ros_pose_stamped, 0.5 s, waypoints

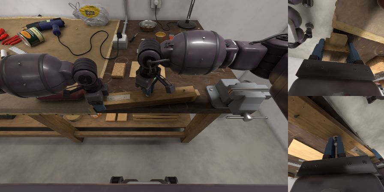R 542 -16 78, 0 0 -100, -82 58 0, 9. L 518 190 29, 0 -1 -100, 99 12 0, 60. Camera 232 0 455, 60 0 -80, 0 -100 0
right_pose: {position: {x: 0.5425, y: -0.0155, z: 0.0779}, orientation: {x: 0.460, y: -0.888, z: -0.001, w: 0.001}}
right_gripper: {position: 0.0086}
left_pose: {position: {x: 0.5183, y: 0.1903, z: 0.0288}, orientation: {x: 0.664, y: 0.748, z: -0.002, w: 0.003}}
left_gripper: {position: 0.0599}

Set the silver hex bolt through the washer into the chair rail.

right_pose: {position: {x: 0.5429, y: -0.0157, z: 0.0721}, orientation: {x: 0.460, y: -0.888, z: -0.001, w: 0.001}}
right_gripper: {position: 0.0003}
left_pose: {position: {x: 0.5186, y: 0.1906, z: 0.0292}, orientation: {x: 0.664, y: 0.747, z: 0.000, w: 0.002}}
left_gripper: {position: 0.0499}
